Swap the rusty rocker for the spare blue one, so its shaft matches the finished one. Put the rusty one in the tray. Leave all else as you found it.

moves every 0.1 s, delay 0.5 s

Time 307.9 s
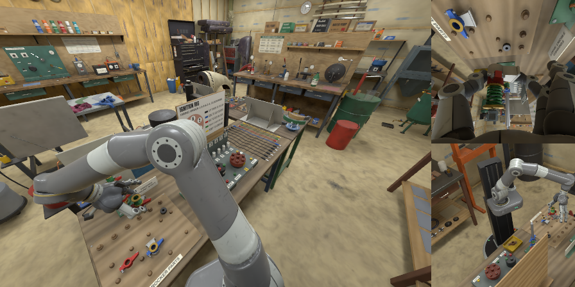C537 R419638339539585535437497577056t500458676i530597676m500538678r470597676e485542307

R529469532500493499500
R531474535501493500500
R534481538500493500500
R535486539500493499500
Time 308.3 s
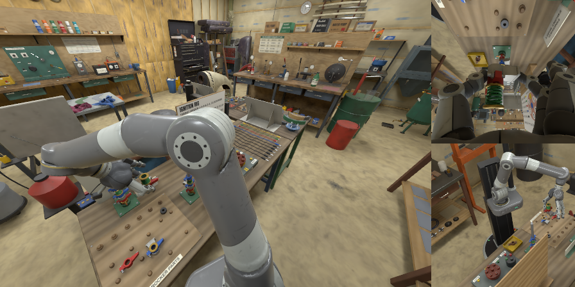C537 R427621349536585539430497571056t500458676i530597676m500538678r470597676e496536302

R533492537501494499500
R530496533501494500500
R523497525500495500500
R516498517500497500500
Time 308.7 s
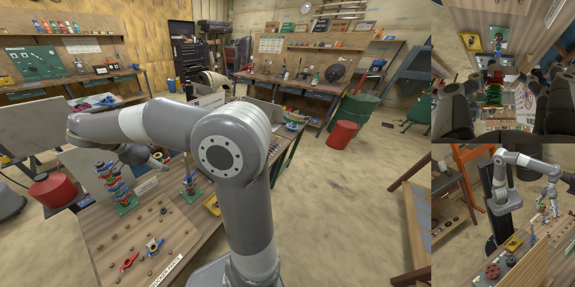C537 R440607363531585542422497563056t500458676i530597676m500538678r470597676e507531293

R507499508
R502499502
hold
hold
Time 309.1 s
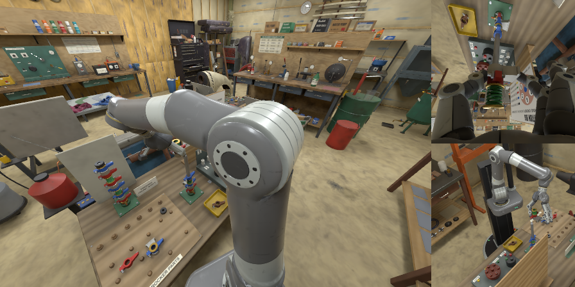C537 R456604381527585546416498554056t500458676i530597676m500538678r470597676e513529287

R500505499
R500510499
R500512499
R500512500
